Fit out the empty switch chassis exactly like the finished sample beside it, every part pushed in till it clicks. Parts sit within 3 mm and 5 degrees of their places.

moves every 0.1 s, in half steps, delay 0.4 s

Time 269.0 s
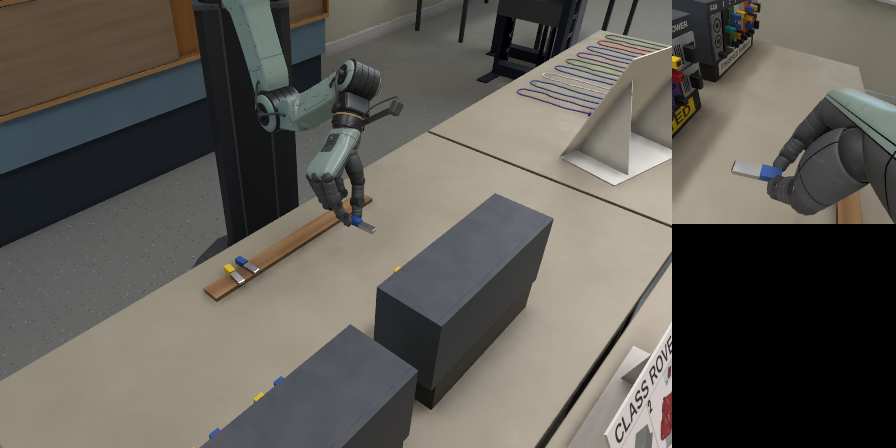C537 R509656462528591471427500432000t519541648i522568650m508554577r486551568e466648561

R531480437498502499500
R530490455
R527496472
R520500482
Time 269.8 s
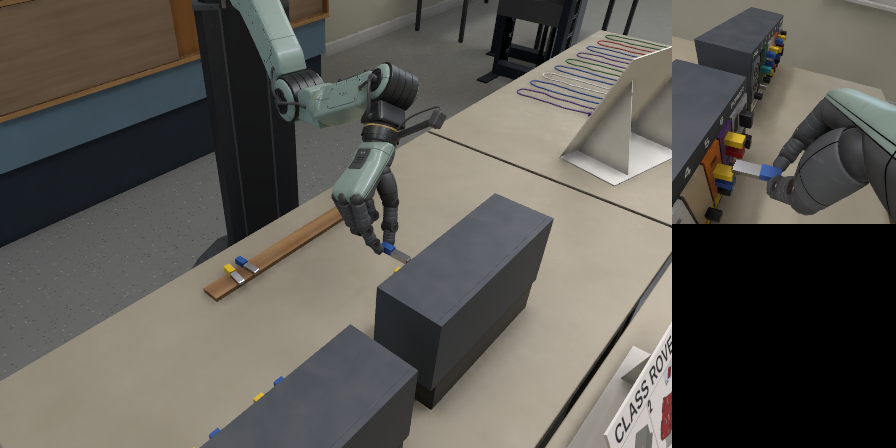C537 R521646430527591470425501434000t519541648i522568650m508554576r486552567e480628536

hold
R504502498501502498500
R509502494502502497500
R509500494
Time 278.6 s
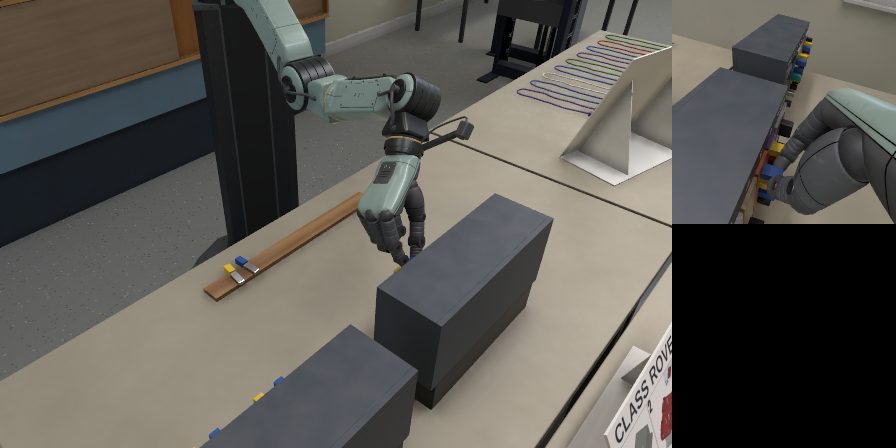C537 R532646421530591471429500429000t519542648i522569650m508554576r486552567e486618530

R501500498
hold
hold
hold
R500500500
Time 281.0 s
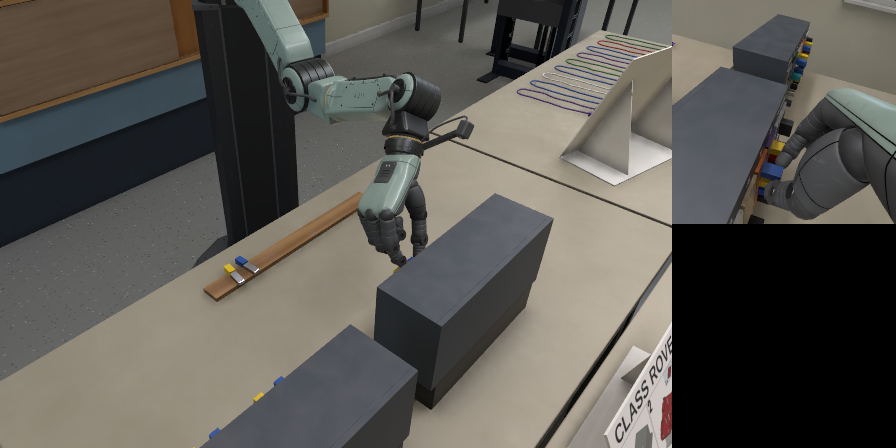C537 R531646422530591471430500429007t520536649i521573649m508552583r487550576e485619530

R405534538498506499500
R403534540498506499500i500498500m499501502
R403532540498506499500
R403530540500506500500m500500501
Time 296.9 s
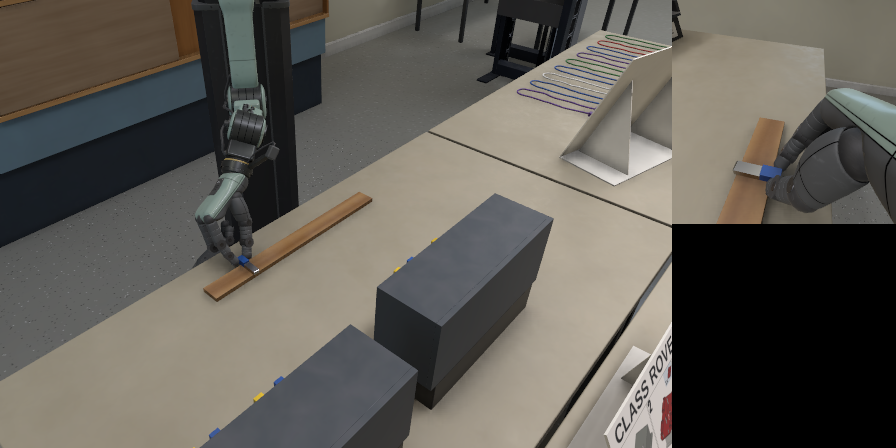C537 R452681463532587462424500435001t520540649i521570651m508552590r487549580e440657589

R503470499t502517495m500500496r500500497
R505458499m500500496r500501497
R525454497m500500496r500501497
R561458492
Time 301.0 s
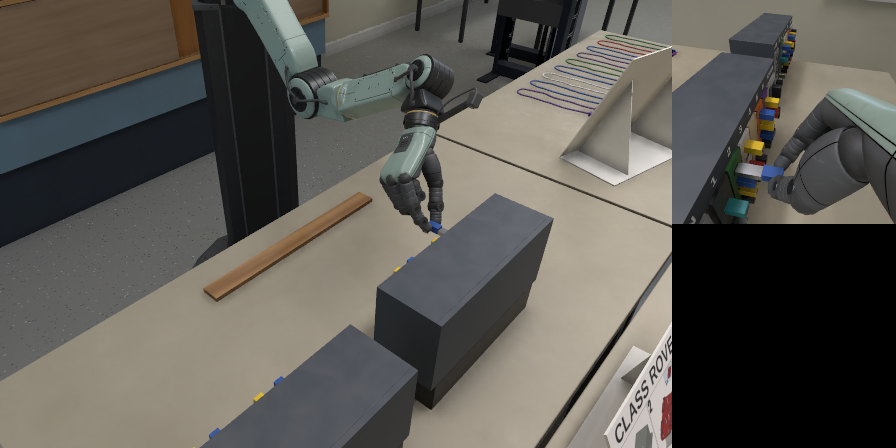C537 R543646446535586462425501434000t518542648i521569650m508554576r487551567e487631547

R486500512
R491500506
hold
R500500500t504517494
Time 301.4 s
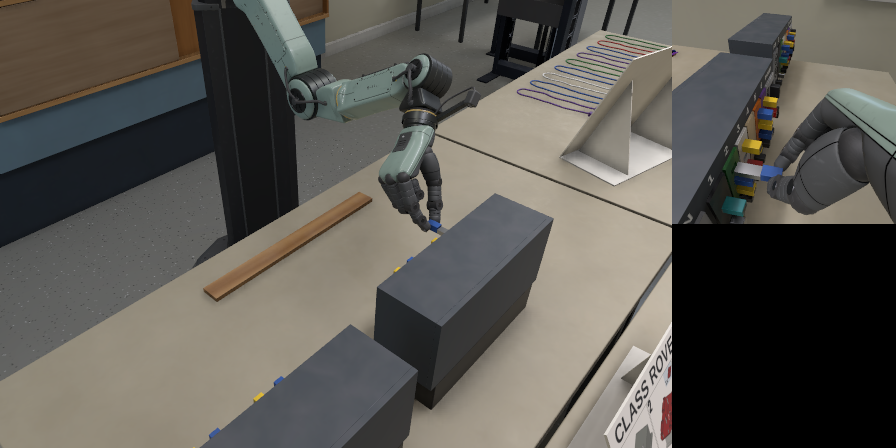C537 R542646447535586462425501434000t519542648i522569650m508554576r487551567e486632548

hold
hold
R503500495
R509500489
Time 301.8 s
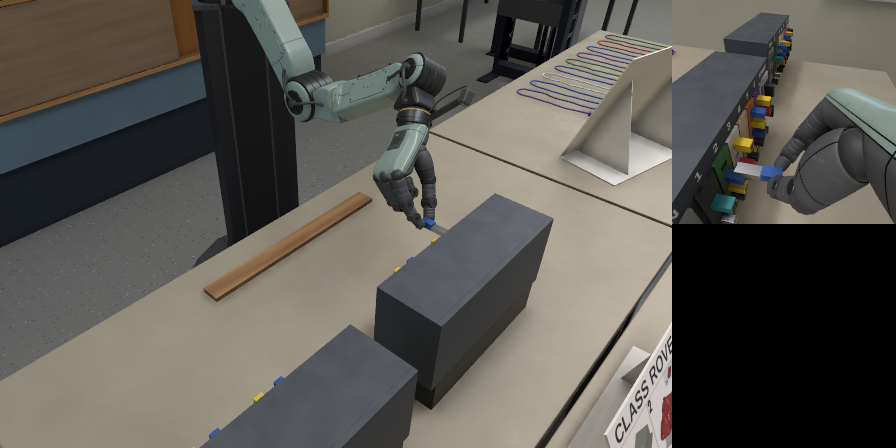C537 R540646449535586462425501434000t519542648i522569650m508554576r487551567e485634549

R511500490
R509500494
R508498495
R506498494
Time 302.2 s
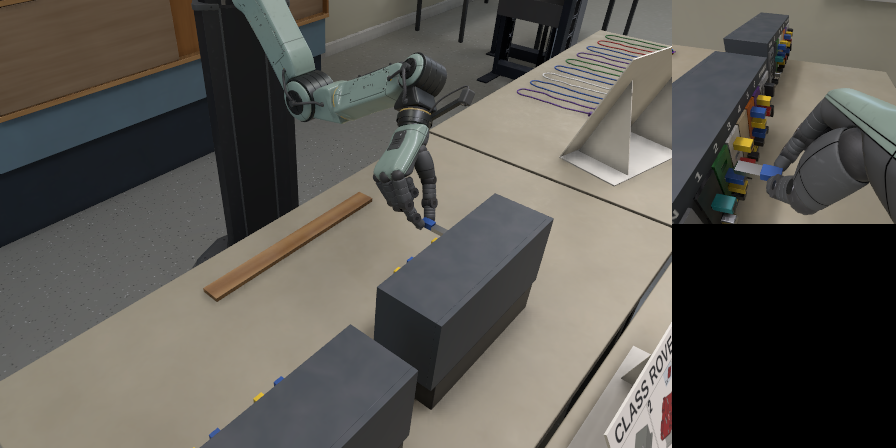C537 R540646448535586462425501434000t520542648i521569650m508554576r487551567e485634549

R506500494
R506500494
R506500494
hold
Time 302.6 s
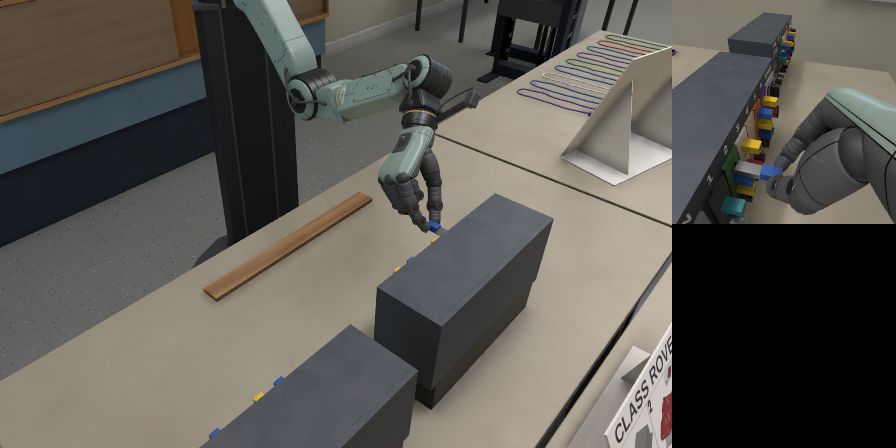C537 R542646446535586462425501434000t520542648i521569650m508554576r487551567e487632548

hold
R498502503
R489500510
R486502512
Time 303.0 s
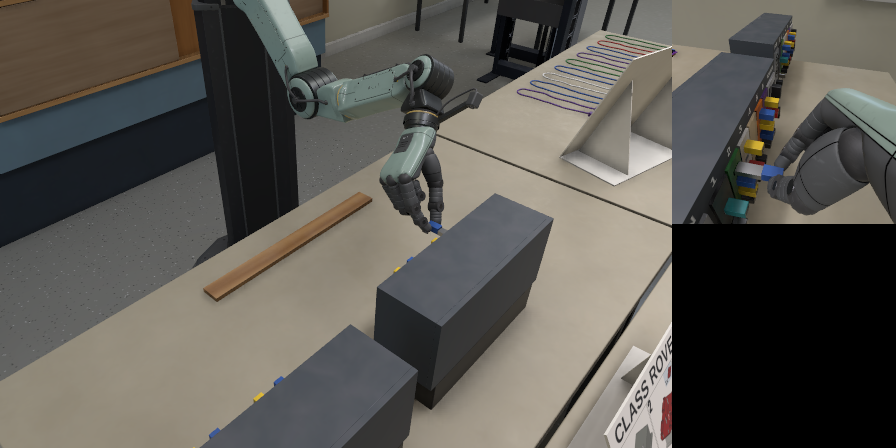C537 R543646446534586462425501434000t519542648i521569650m508554576r487551567e487631547

R486500512
R490498508
hold
hold
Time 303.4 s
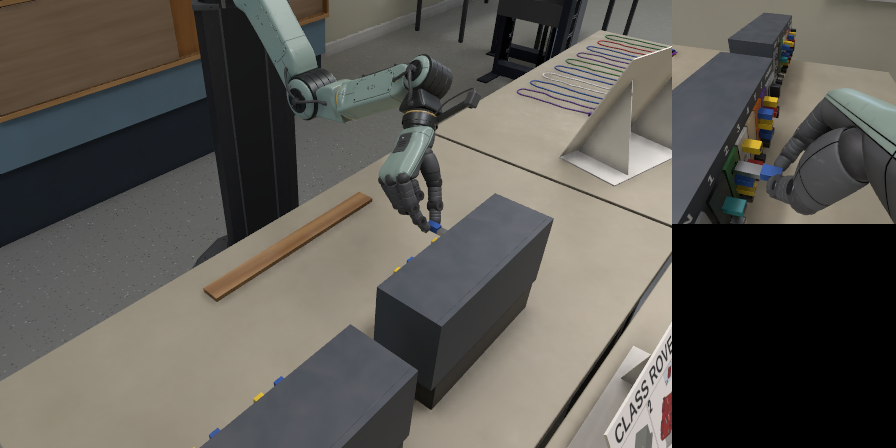C537 R542646447535586462425501434000t520542648i521569650m508554576r487551567e486632548

hold
R505500496
R510500495497496501500
R511500493
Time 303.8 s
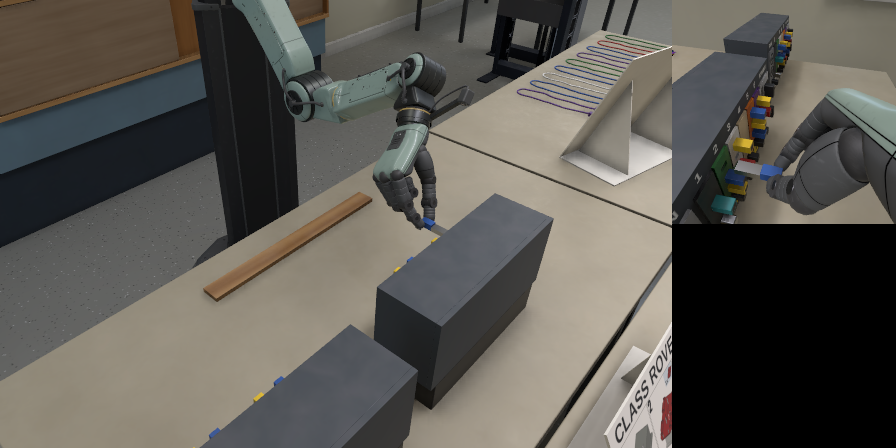C537 R540646448535586462425501434000t520542648i521569650m508554576r487551567e485634549

R509502494497496501500
R507500492
R506500494
R506498494t502516495i503482493
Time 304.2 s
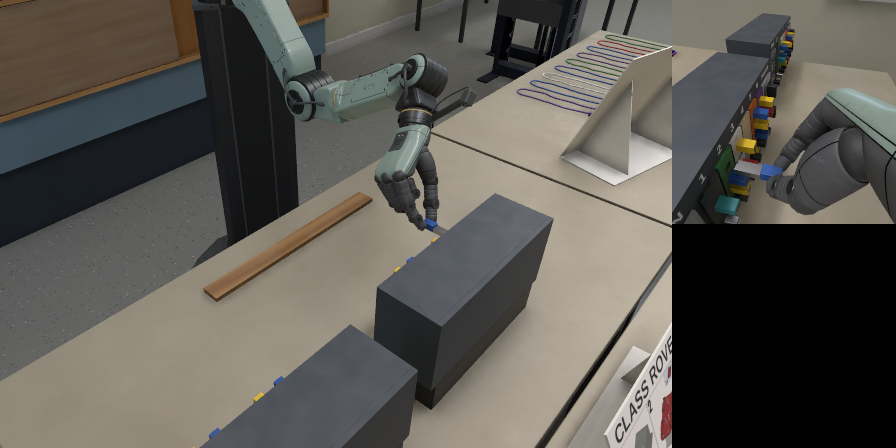C537 R541646448535585461426500433000t520542648i521569650m508554576r487551567e485633549

R505498496
R504498498
hold
hold
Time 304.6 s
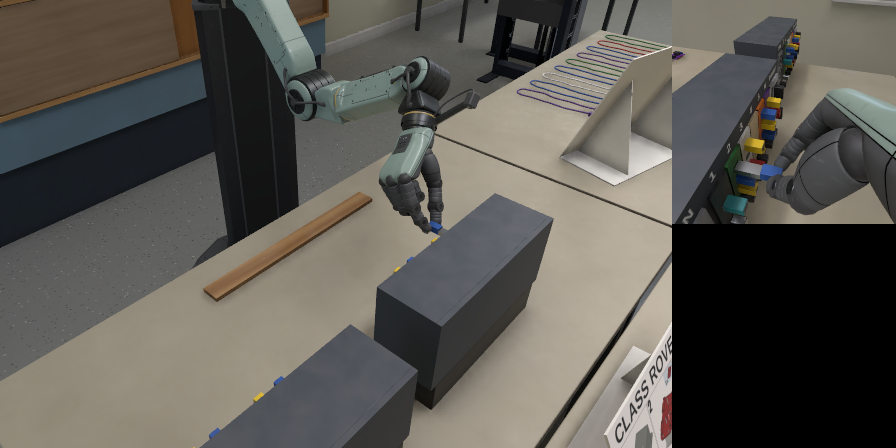C537 R543646446535585461427499432000t520542648i521569650m508554576r487551567e486633548

hold
R506500494
R512500488
R515500486
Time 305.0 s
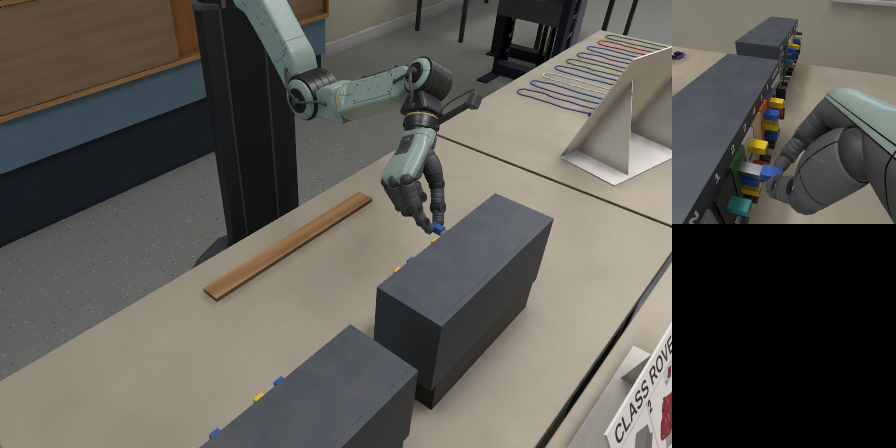C537 R544646445535585461427499432000t520542648i522569650m508554576r487551567e487632548

R515500486
R518498485
R518498485
R517500487
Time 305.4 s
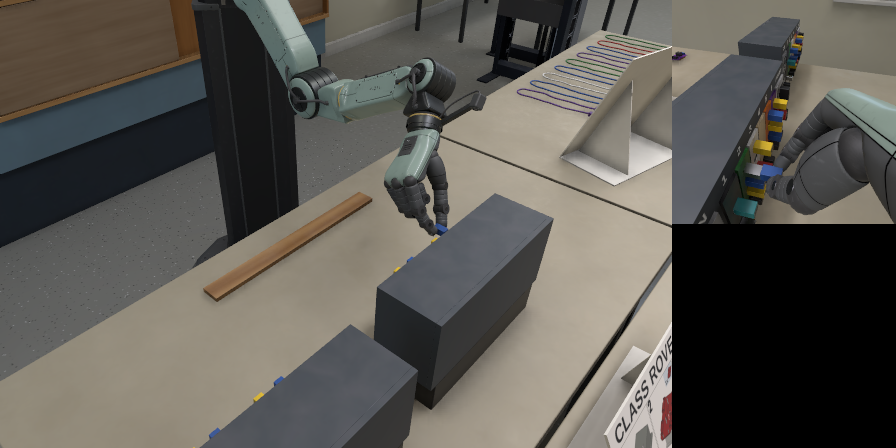C537 R545646444535585461427499432000t520542648i522569650m508554576r487551567e488631547

R513500489
R511498490
R510498492
hold
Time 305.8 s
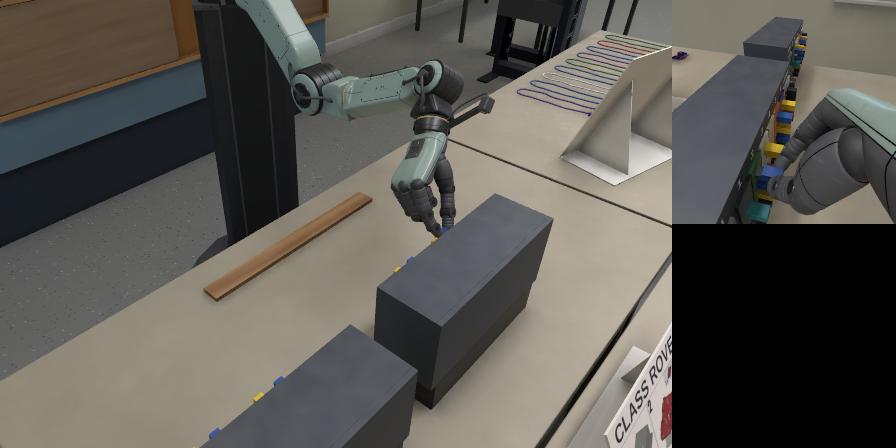C537 R548646441535585461427499432000t519542648i522569650m508554576r487551567e490628544

hold
hold
R501502498500500500500
hold
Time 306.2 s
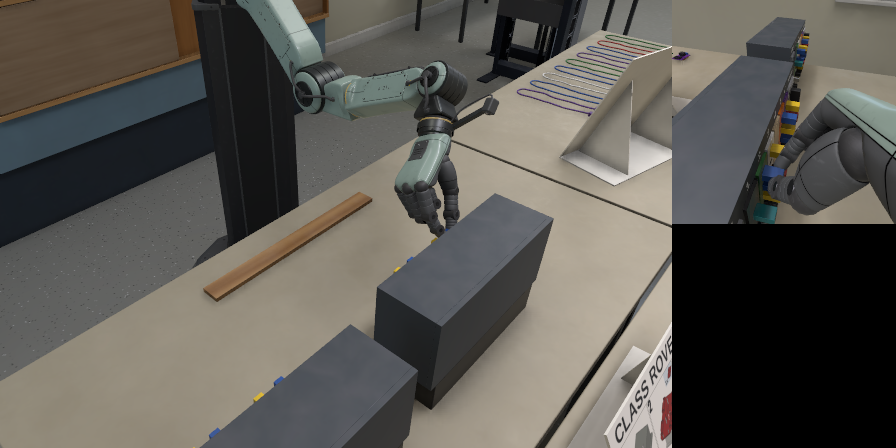C537 R549646440535585461427499432000t518542648i522569650m508554576r487551567e491626543

hold
Rt505517495
R500500500
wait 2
R501500498
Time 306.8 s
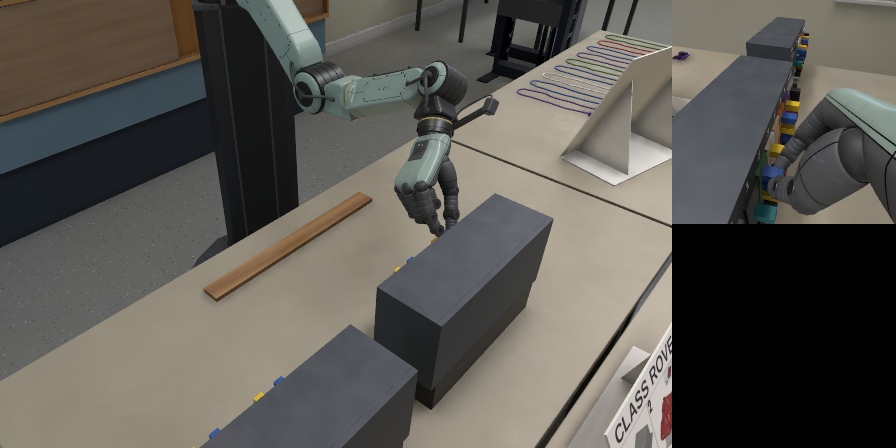C537 R549646440535585461427499432000t518542648i522569650m508554576r487551567e491626543

R500500500
hold
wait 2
Rt504514496i502486495
Rt502505499i501495499
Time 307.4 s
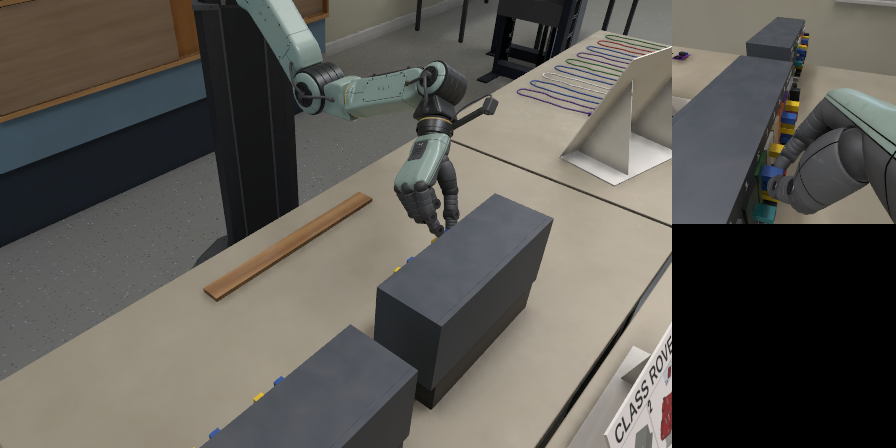C537 R549646440535585461427499432000t519542648i522569650m508554576r487551567e491627544

Rt500499500i500501500
hold
Rt500499500
Ri500501500
Rt500498500i499502500
Rt500496500i499504500
Ri499505499
Rt500498500
Ri499504500
R492500505i499504501
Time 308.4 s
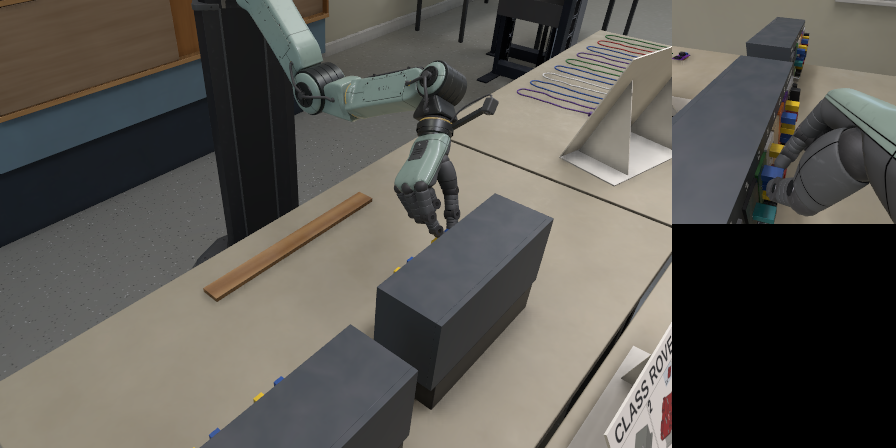C537 R549646440535585461427499432004t519539649i521571650m508554576r487551567e491627544

R485500514i499504501
R468500530498498499500i499504501
R451500545497496498500i500501501m500500502r500499502
R437504558498494496500t501500500i500499500r500498506
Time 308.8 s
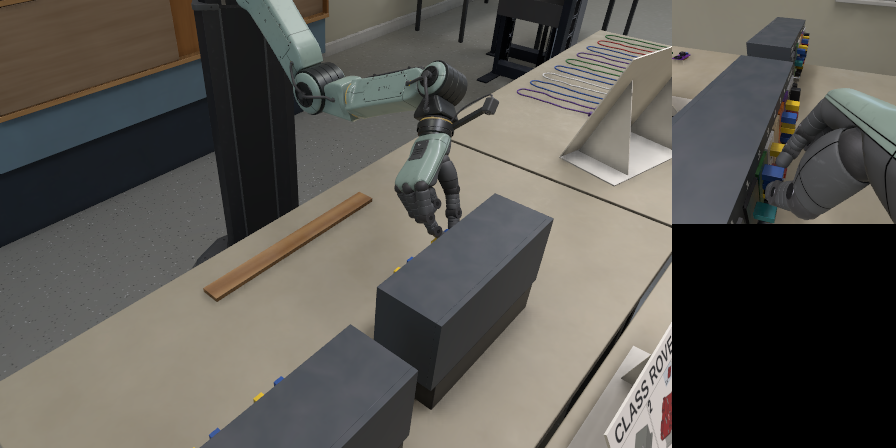C537 R549646440535585461427499432008t519536649i521573649m508554575r487551567e491627544

R431506564499492495500m500499508r500497508
R428506569499492495500m500499506r500498508
R428506569496492495500m500499509r500499506
R450504547m499500506r500500504
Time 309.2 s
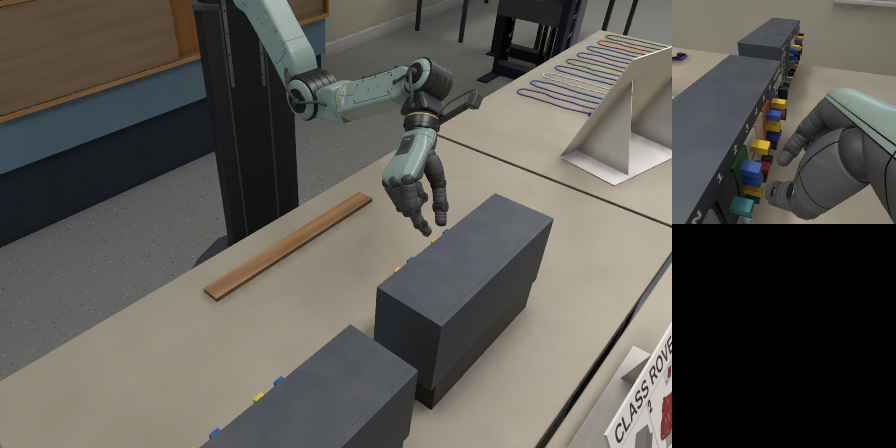C537 R542646447536585461428499431010t519536649i520578650m508554576r487551567e485634549

R480502518m499500505
Rm500500503
Rr500500501
hold
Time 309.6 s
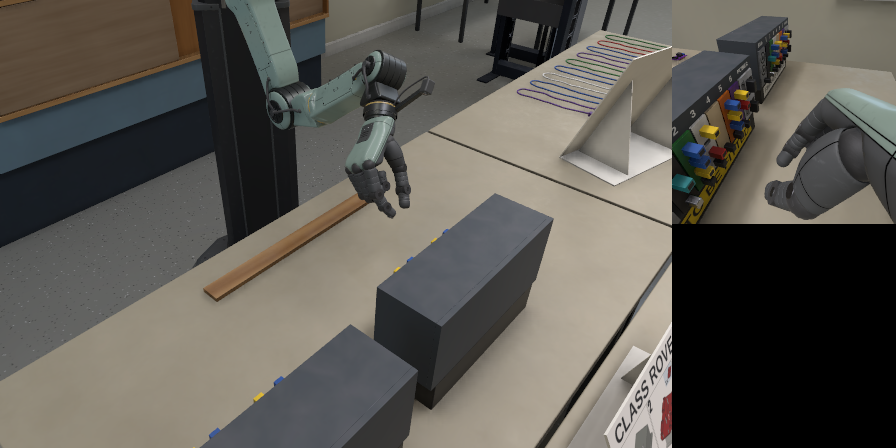C537 R527647461542582461432500427009t519536649i521576650m508552584r487548577e470647562

hold
R500498500
hold
hold
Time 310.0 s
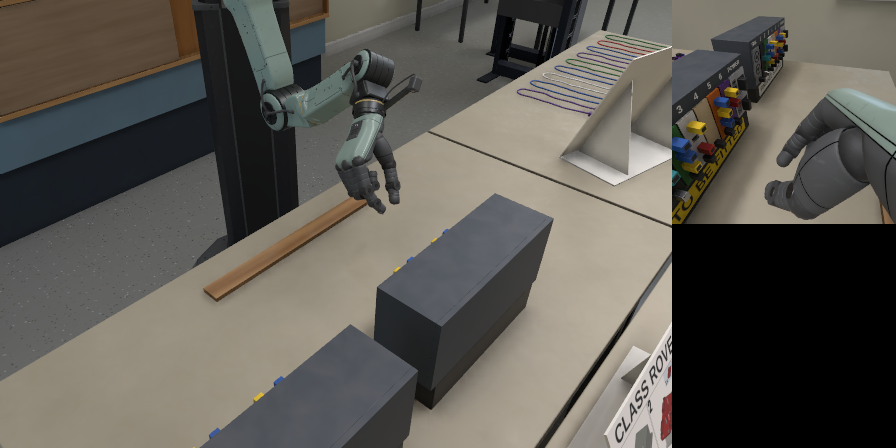C537 R525647463542582461432500426009t519536649i521576650m508552589r487548579e468648564

hold
hold
hold
hold
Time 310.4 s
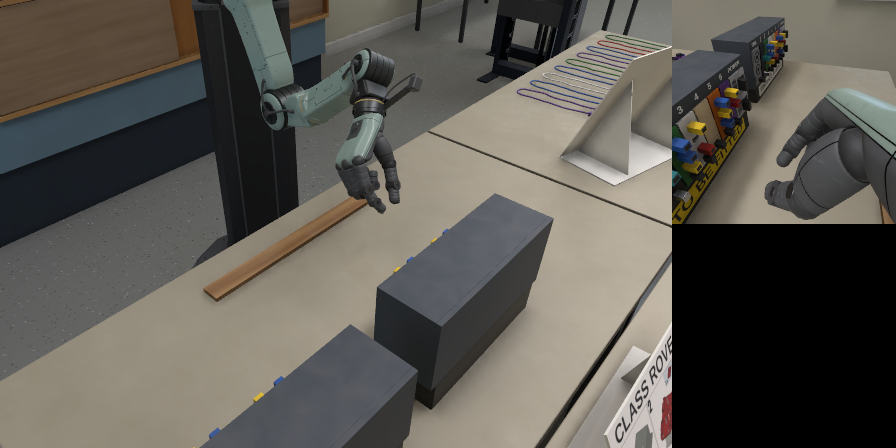C537 R525647463542582461432500426009t519536649i521576650m508552590r487548580e468648564

hold
hold
hold
hold
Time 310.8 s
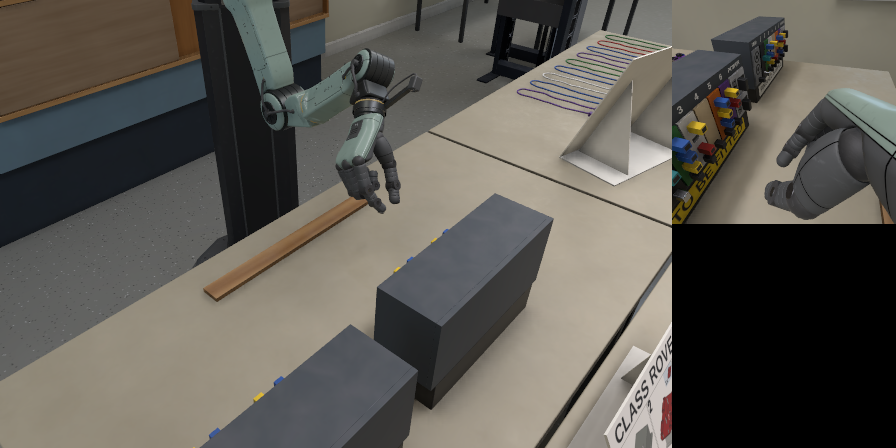C537 R525647463542582461432500426009t519536649i521576650m508552590r487548580e468648564

hold
hold
hold
hold
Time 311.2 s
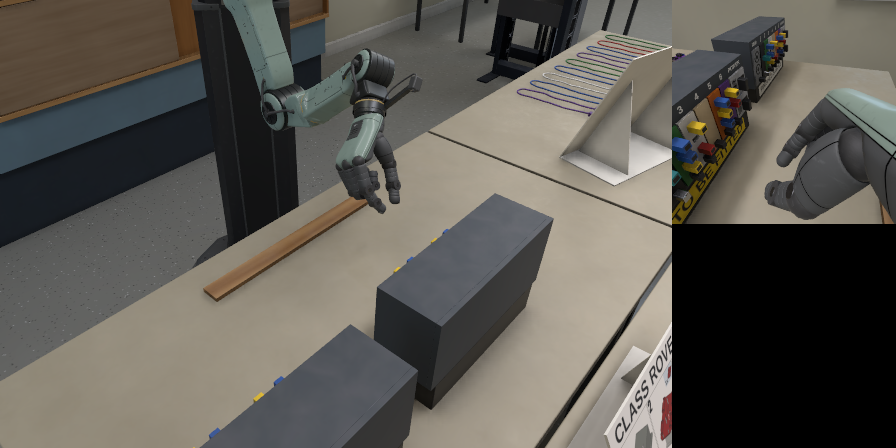C537 R525647463542582461432500426009t519536649i521576650m508552590r487548580e468648564

hold
hold
hold
hold
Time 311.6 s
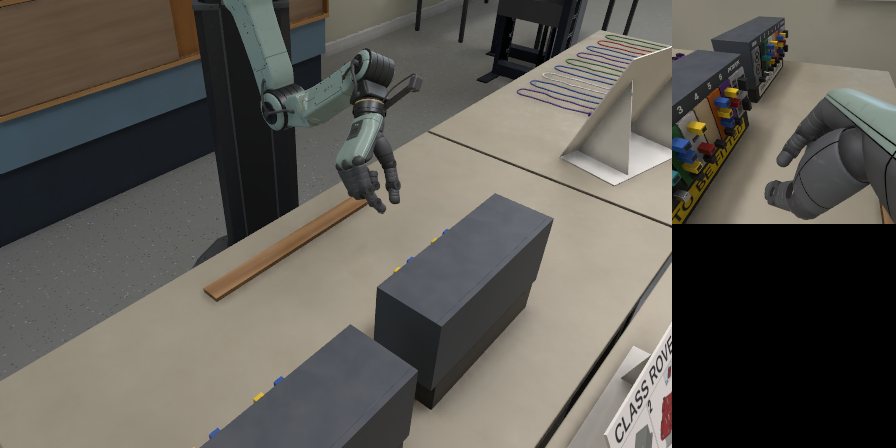C537 R525647463542582461432500426009t519536649i521576650m508552590r487548580e468648564

done
